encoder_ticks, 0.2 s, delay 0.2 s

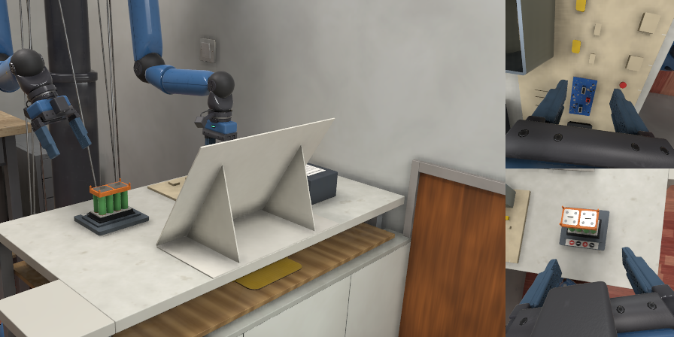R joints -16 1 106 15 -77 -26, 511 -31 174, 39 37 -84, 68 -73 0, 94. L joints 28 -1 96 0 -95 88, 391 379 74, 0 -1 -100, -90 -43 1, 64. Torso joints 825. Base. Camera 1901 -62 562, -90 32 -31, 33 94 4
1862,2059,3250,2215,1171,1750,94,2367,2040,3138,2053,962,3044,64,825,0,0,2048

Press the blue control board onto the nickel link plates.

1862,2059,3250,2214,1170,1750,94,2419,2058,3086,2047,998,2991,64,825,0,0,2048
